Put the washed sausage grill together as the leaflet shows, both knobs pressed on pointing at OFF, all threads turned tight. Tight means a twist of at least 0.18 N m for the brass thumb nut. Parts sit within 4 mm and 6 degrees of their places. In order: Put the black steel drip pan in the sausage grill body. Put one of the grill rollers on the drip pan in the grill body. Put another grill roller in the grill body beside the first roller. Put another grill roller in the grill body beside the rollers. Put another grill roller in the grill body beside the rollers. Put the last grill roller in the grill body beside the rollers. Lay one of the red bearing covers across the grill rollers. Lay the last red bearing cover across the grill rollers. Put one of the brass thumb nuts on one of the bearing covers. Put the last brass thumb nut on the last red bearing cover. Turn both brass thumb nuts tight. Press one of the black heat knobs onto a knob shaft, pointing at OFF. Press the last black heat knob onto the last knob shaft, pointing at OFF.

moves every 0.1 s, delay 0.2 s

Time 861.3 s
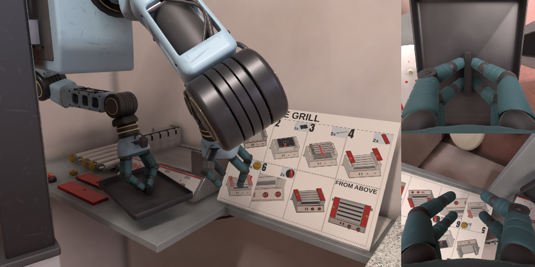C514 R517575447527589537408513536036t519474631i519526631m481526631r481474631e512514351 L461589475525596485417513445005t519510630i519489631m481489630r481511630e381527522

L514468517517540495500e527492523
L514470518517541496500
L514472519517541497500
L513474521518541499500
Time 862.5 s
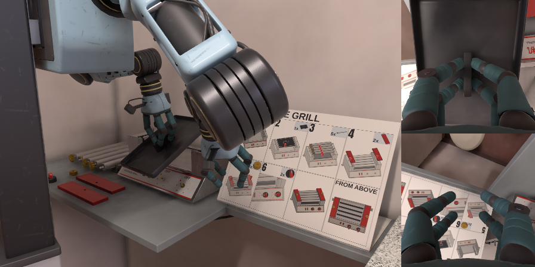C514 R517575447527589537408513536036t519474631i519526631m481526631r481474631e512514351 L472564497516598507439505579005t519510630i519489631m481489630r481511630e405516542

L508492538509540517500
L510493542507540518500
L513495546505539519500
L517497551503539520500
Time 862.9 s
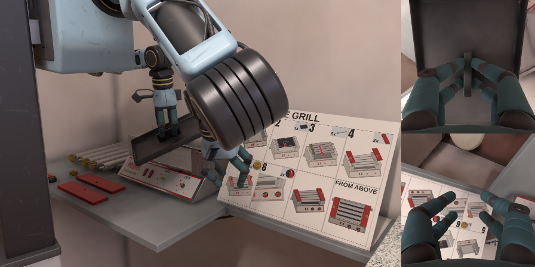C514 R517575447527589537408513536036t519474631i519526631m481526631r481474631e512514351 L475561509503599513481488597005t519510630i519489631m481489630r481511630e411510547

L520499555501539521500
L523502557499538520500
L523505553497536519500
L518508541497531516500
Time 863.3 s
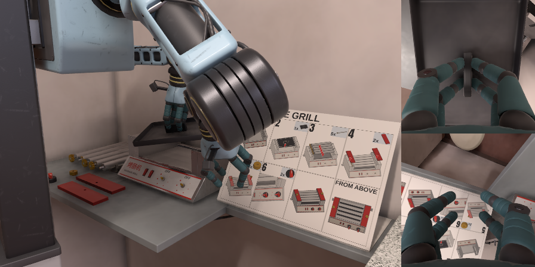C514 R517575447527589537408513536036t519474631i519526631m481526631r481474631e512514351 L480561527486597518529487595005t519510630i519489631m481489630r481511630e417504550

L512509526498525512500
L505507513499516506500
hold
hold
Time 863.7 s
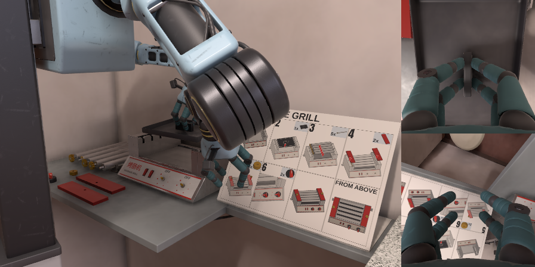C514 R518575447527589537408513536036t519474631i519526631m481526631r481474631e512514351 L485564540475595520560499580005t519510630i519489631m481489630r481511630e425501550

hold
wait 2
L500499499
hold
L500501500
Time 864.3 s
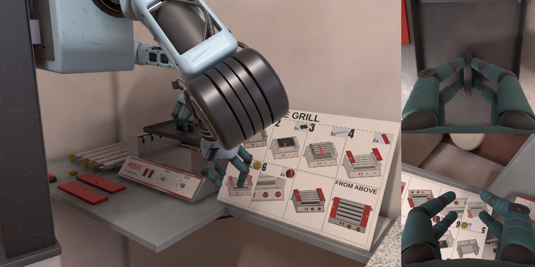C514 R517575447527589537408513536036t519474631i519526631m481526631r481474631e512514351 L485564541475595521564500577005t519510630i519489631m481489630r481511630e426500549

L500506500
L500524500
L500542500
L499548500
L499543500
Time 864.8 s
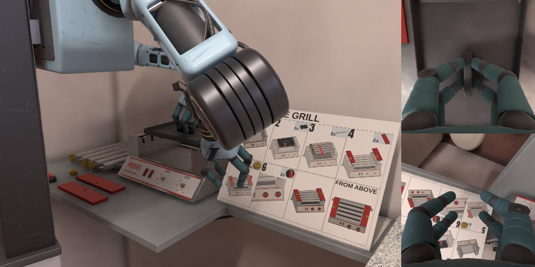C514 R517575447527589537408513536036t519474631i519526631m481526631r481474631e512514351 L486567541475595521564499577005t519510630i519489631m481489630r481511630e426501549

L499531499
L499521499
L498515499
L499512500
